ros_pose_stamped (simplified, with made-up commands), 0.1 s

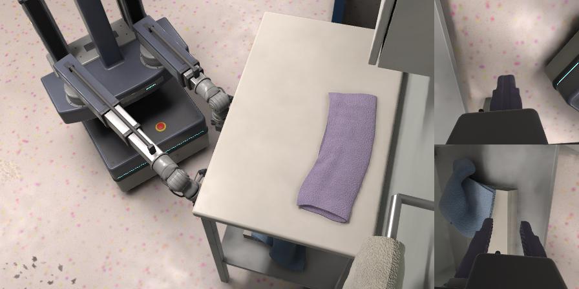R 777 50 439, 46 40 -79, -65 -46 -61, 36. L 475 229 390, 0 0 -100, -75 -66 0, 0. Camera 1419 -190 2105, -47 19 -86, 51 86 -9
right_pose: {position: {x: 0.7771, y: 0.0501, z: 0.4389}, orientation: {x: -0.845, y: 0.427, z: -0.119, w: 0.299}}
right_gripper: {position: 0.0355}
left_pose: {position: {x: 0.4748, y: 0.2295, z: 0.3897}, orientation: {x: -0.911, y: 0.412, z: 0.001, w: 0.001}}
left_gripper: {position: 0.0000}

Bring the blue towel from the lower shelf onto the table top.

right_pose: {position: {x: 0.8162, y: 0.0798, z: 0.4299}, orientation: {x: -0.845, y: 0.448, z: -0.104, w: 0.272}}
left_pose: {position: {x: 0.4747, y: 0.2295, z: 0.3898}, orientation: {x: -0.911, y: 0.412, z: 0.001, w: 0.001}}
